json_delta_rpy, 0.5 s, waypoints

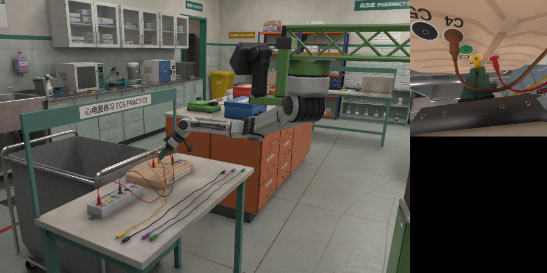R 1025 -259 91, 61 22 -76, -30 95 4, 5. Base. Camera 245 1114 625, 35 -90 -26, -93 -37 1

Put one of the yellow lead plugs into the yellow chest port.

{"arm": {"position": {"x": -2.8, "y": 2.4, "z": -19.7}, "rotation": {"roll": 0.0, "pitch": 0.5, "yaw": 0.0}, "grip": 0.00}, "base": {"forward": 0.0, "left": -0.1, "turn_left": 0.0}}
